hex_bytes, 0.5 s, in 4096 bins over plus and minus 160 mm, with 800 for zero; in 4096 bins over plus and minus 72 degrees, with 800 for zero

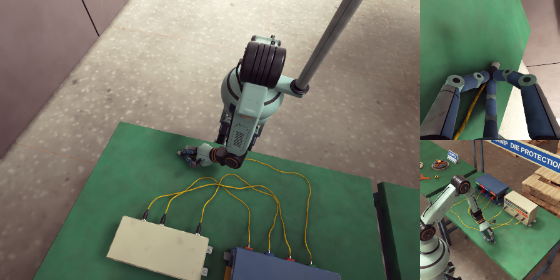R -68 846 400, -76 59 28, 5 -37 93, 8, tips 0 -10 145, 13 8 144, -8 8 146. Base. Camera 867, 3 87 49, 100 -4 0

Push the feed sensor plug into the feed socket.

9B075B66291088A723FFF800800800800800800800800800800800800
